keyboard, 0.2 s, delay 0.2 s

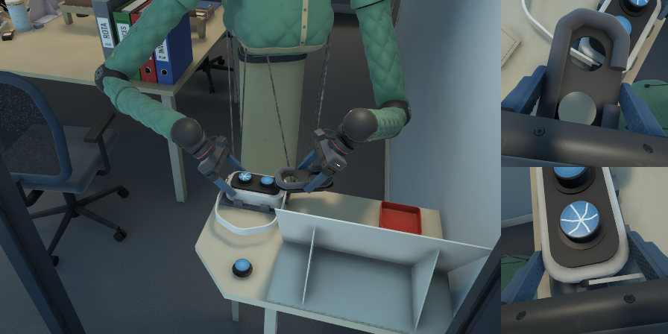R -40 801 932, 68 71 -18, -25 0 -97, 96. L 157 737 873, -60 80 -5, -9 0 100, 83. Camera 855, 0 63 78, 100 0 0

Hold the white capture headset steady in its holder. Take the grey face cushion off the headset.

R> x10 L> d24 f20 s7 q5 x10
